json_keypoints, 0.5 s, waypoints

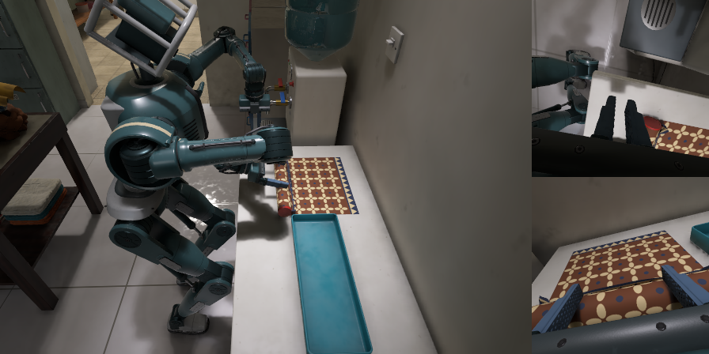R 404 -6 54, 95 -1 -30, -1 -100 0, 110. L 312 219 105, 1 0 -100, 100 -1 1, 15. Base. Camera 312 -829 752, 3 75 -66, 100 -4 0
{"right": {"points": [289.5, -4.8, 89.3, 405.0, 58.4, 53.5, 403.1, -71.4, 53.8]}, "left": {"points": [311.5, 218.8, 225.1, 329.6, 218.8, 105.2, 295.1, 219.0, 104.9]}, "base": [0.0, 0.0, 0.000]}

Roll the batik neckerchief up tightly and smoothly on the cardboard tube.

{"right": {"points": [326.4, -6.1, 82.9, 441.0, 57.7, 45.2, 439.8, -72.3, 45.9]}, "left": {"points": [313.2, 218.8, 224.8, 329.9, 218.8, 104.8, 295.4, 219.0, 104.9]}, "base": [-0.5, -0.2, 0.000]}
